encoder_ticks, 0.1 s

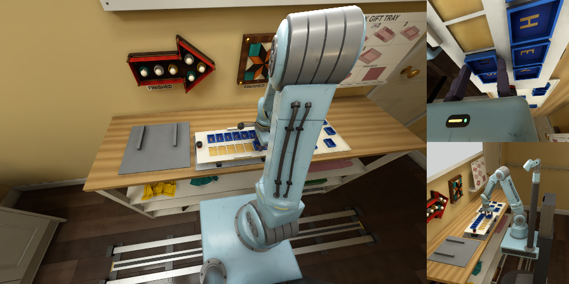R joints -8 19 -26 132 6 38 50, 398 -90 72, -1 1 -100, 100 -1 -1, 49. Torso joints 495. Base. Camera 13 175 614, 59 -8 -80, -13 -99 0
1962,2260,1747,3556,2116,2479,2611,49,495,0,0,2048

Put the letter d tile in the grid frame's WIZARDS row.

1967,2267,1752,3559,2127,2467,2607,45,495,0,0,2048
